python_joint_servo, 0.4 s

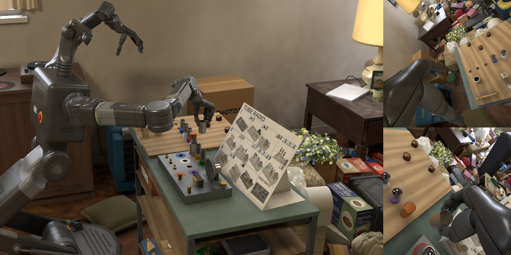R joints 109 53 -92 100 73 -64 40, 598 -228 165, 0 0 -100, 98 21 1, 26, tips 14 24 124, 24 65 126, 6 65 125, -10 42 56, -22 42 51. L joints 139 49 -77 111 95 -103 62, 434 192 403, 0 0 -100, -100 0 0, 96, tips 15 12 123, 21 -106 124, 4 -106 125, -13 -107 122, -28 -104 102. Torso joints 160. Base. Camera -415 -1997 1006, 44 81 -39, 88 -47 1
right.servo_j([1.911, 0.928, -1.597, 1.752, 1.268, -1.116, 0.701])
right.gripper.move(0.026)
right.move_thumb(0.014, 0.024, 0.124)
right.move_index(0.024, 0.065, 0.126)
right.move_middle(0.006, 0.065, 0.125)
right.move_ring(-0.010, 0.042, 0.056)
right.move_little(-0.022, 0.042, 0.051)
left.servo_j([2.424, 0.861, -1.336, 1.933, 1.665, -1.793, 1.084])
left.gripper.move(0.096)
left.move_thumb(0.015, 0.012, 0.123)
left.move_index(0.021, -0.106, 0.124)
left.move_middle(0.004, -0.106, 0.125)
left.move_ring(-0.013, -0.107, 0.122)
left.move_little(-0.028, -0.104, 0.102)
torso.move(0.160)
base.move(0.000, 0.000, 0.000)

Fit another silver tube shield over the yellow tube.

right.servo_j([1.986, 1.180, -1.598, 1.940, 1.280, -1.210, 0.762])
right.gripper.move(0.012)
right.move_thumb(0.018, 0.052, 0.115)
right.move_index(0.021, 0.049, 0.121)
right.move_middle(0.006, 0.053, 0.120)
right.move_ring(-0.010, 0.042, 0.057)
left.servo_j([2.424, 0.860, -1.336, 1.932, 1.665, -1.794, 1.083])
